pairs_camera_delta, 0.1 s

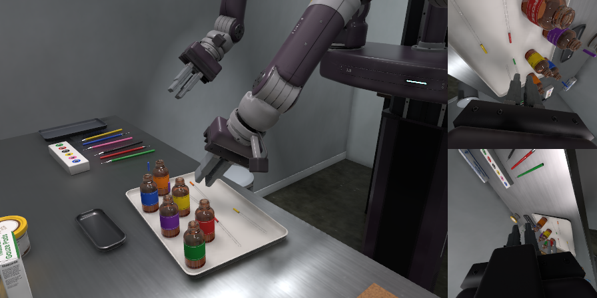R -114 -143 898, -58 77 -28, 68 64 36, 14. L -36 53 714, -55 67 51, -83 -36 -42, 13. Camera 1252, -1 -92 -40

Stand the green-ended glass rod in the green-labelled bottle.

R: position x=+0 y=+0 z=+0 | L: position x=-2 y=+8 z=+4 rotation rx=+9.1 ry=-1.3 rz=-3.5
